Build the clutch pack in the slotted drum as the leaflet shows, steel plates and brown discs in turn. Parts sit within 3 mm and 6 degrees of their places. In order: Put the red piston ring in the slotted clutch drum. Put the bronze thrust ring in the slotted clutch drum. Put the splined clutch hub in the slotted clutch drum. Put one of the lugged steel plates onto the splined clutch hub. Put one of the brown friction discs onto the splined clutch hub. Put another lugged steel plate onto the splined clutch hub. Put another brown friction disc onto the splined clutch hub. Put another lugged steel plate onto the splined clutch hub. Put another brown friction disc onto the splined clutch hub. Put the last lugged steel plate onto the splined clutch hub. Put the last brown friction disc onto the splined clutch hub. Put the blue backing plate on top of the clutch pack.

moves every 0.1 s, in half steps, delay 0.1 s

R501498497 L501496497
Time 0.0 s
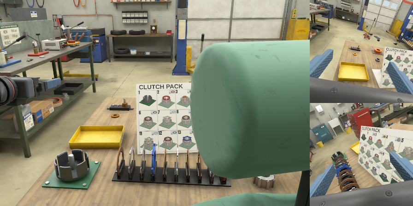C520 R582560458411522541544514589110e711617368 L417547426517512598599499483110e364650333

B498497500
B493490501
L504496496 B486481503
B479472504
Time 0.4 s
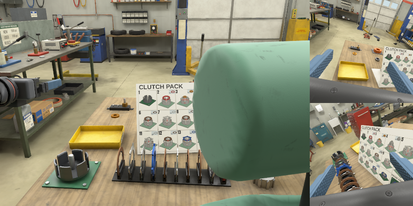C520 R585560455411523540544514589110e715617365 L420547423517512598599498483110e368650330

B473463504
B467456505
B463451506
B460446507
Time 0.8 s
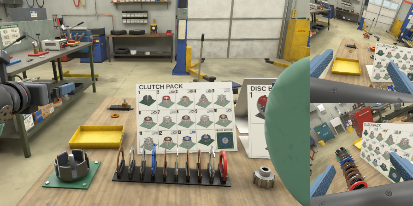C520 R600560442411522539543514589110e731617355 L436547408515512598599499485110e384650314

B459444507
B460445507
B461447506
B465453505
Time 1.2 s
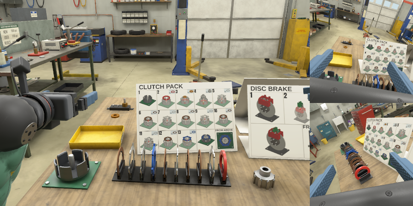C520 R619560426410522538541514590110e751617342 L456546388513512598599499487110e405650294

B468457505
B475466504
B481474503
B488484502
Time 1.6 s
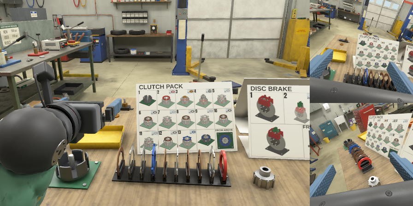C520 R632560416410522537540514591110e765617334 L469546377512512599599499488110e420650282

hold
hold
hold
hold
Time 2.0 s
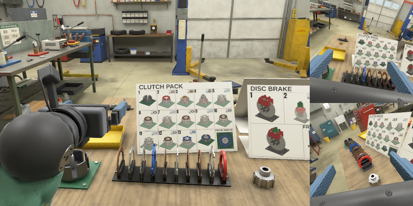C520 R633560416410522536540514591110e766617333 L469547376512512599599498488110e422650280

hold
hold
hold
hold
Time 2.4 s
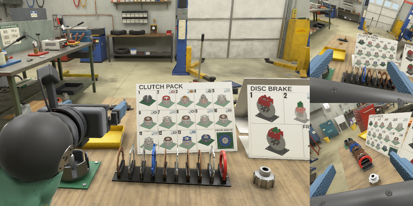C520 R633560415410522536540514591110e766617332 L470547375512512599599499488110e421650280

L513504504498502505500
L530510510495506512500
L553520521489510519500
L569526526486512525500
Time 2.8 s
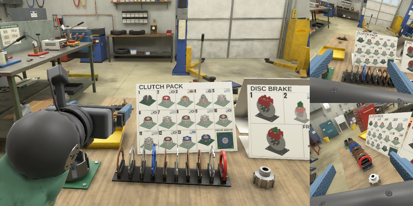C520 R633560415410522536540514591110e766617333 L475549378514517598599505485110e419646279

L581534531483514529500
L584534534483516529500
L576532531485516528500
L570530528486514525500
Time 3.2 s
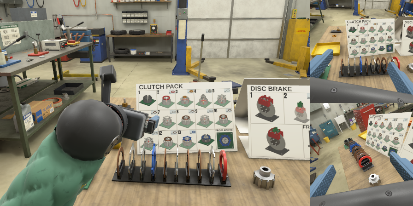C520 R633560415410522536540514591110e766617333 L491557385519531593594522473110e411627278

L562526525487512522500
L553524521487510520500e494448541
L550522520489510519500e522502585
L553522521489512519500e541542614
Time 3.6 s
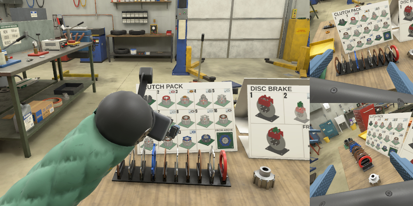C520 R633560415410522536540514591110e766617333 L503563390520543588587533464110e409616286

L560524526488514521500e545534616
L567528527486514525500e547512615
L574530528485514528500
L581534531484514530500
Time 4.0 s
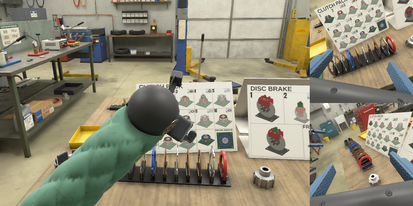C520 R633560415410522536540514591110e766617333 L516569396520554582576544452110e418619309

L580536534482516531500
L581536536482516531500
L580536534481516530500
L579534532483516529500e555468587
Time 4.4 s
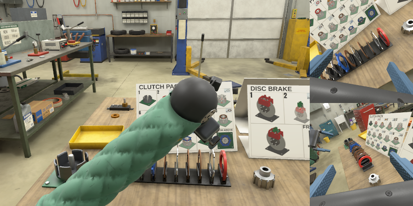C520 R633560416409522536540514591110e766617333 L532577404515568572560552439110e431617332

L579534532484516530500e547446577
L576534531484516530500e540424567
L572536531481516530500e536410558
L565536532481516530500e538416555
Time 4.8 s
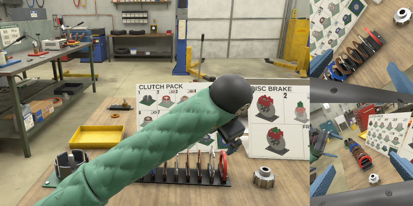C520 R633560415409522536540514591110e767617332 L549586412506579561540554426110e440601346

L562538534484516530500e545420554
L559544533484516530500e548428552
L547546532483514529500e551442548
L538548532483514529500e550444542
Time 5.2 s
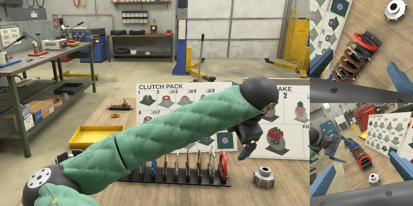C520 R633560415409522536540514591110e767617332 L561595419493586551519551416110e449585357

L528554533481516530500e551452539
L518556531483516529500e545450531
L506554526486514525500e537468524
L498550523487512522500e528488520
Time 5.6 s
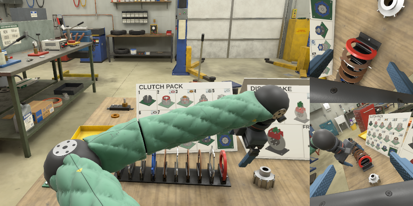C520 R633560415409522536540514591110e767617332 L565607426480589542500543410110e458575363

L495538516490510516500e524500517
L492524511494506510500e513494509
L493512504498502505500e509488504
Le506498504
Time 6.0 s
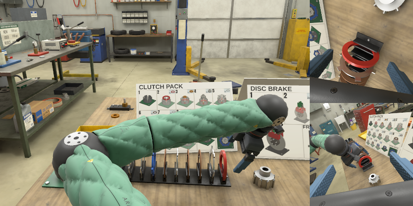C520 R633560415409522536540514591110e767617332 L564613429474589538492538408110e460572364

L499498498500500500500
hold
hold
hold
L498496496
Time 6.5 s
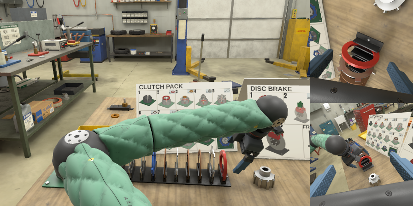C520 R633560415409522536540514591110e767617333 L564614429474589538492537408110e460572364

L497494495
hold
hold
hold
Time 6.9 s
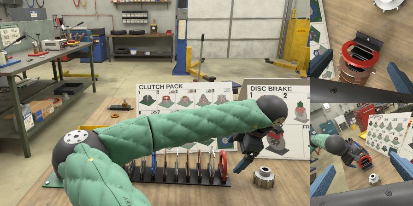C520 R633560415409522536540514591110e767617333 L564613428474589538492537408110e460572364

L497510504
L496526511
L494538514
L490542516
L488540517
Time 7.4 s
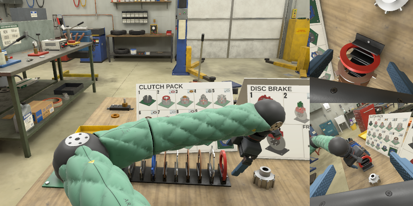C520 R633560415409522536540514591110e766617333 L564619431474589538492537408110e460576364

L487538515
R498496496 L490530512
L490522507
L495510503
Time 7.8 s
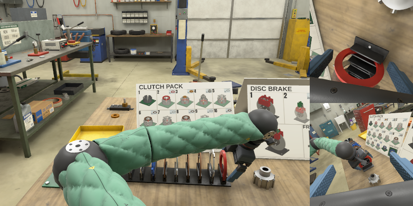C520 R633560415409522536540514591110e767617332 L562627434474589538492537408110e459579364

hold
hold
L497496499500500500460
L497496499500500500460
L499496498500500500460
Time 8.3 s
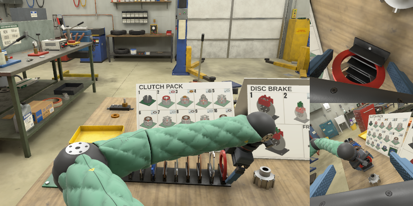C520 R633560415409522536540514591110e767617332 L561628435474589538492537408110e459580364

L499498498
L499498498500500500490
L497498499500500500490
L497496499500500500490
L498482492
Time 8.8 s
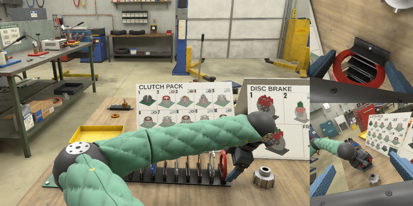C520 R633560415409522536540514591110e767617333 L561628435474589538492537407100e459580364

L497464486
L496436475
L495414467
L489400465501500497500
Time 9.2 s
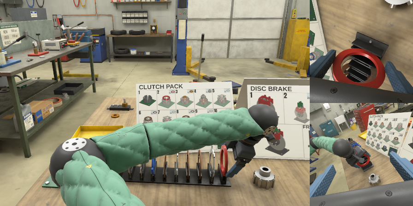C520 R633560415409522536540514591110e767617332 L561617431474589538492537408100e458575363

L480396465502498495500
L464400469504494491500e467462470
L447410475506492486500
L427426488510488479500
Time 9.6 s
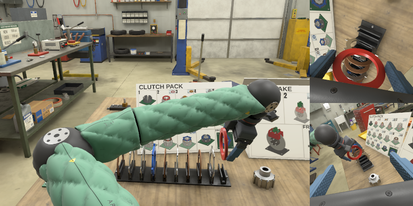C520 R633560415409522536540514591110e767617332 L554597425478589540498541409100e450566356

L411446497510486475500
L401466507513484473500
L399480513514484470500
L395488514514484470500
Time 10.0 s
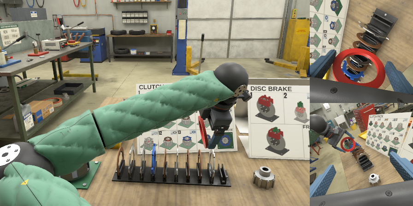C520 R633560415409522536540514591110e767617332 L535589426491588546516547413100e434571340

L395490514514484470500e433534415
L394496515516482470500e435534410
L398496515516482470500e443532412
L396500516515484468500e450532413
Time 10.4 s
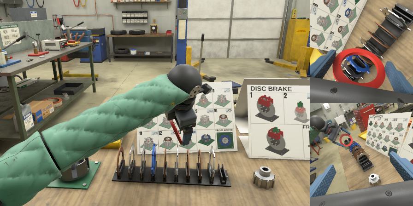C520 R633560415409522536540514591110e767617332 L514588429503584555536550421100e420577321

L396502516515484468500
L400506514514484470500
L402510513514482470500
L403510515514482470500
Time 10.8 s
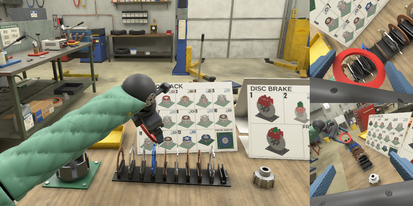C520 R633560415410522536540514591110e766617333 L493590433514576564556547432100e411583302

L400514514516482470500
L404516514516484470500e479512430
L400520514516484470500
L404520514516484470500
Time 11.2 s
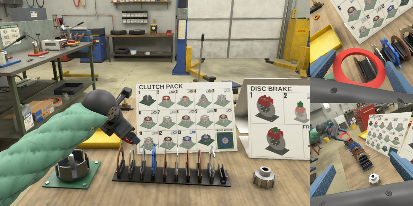C520 R633560415410522536540514591110e767617332 L472594437521564573573539444100e405585285

L404524514514482470500
L406526513514482470500
L404530514514482470500
L406532513516484470500
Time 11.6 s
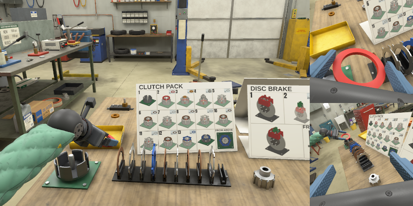C520 R633560415410522536540514591110e767617332 L451601440524552582587526458100e403587274

L408532513516484470500
L410536512514482470500
L419538512513484471500
L433540509513486476500
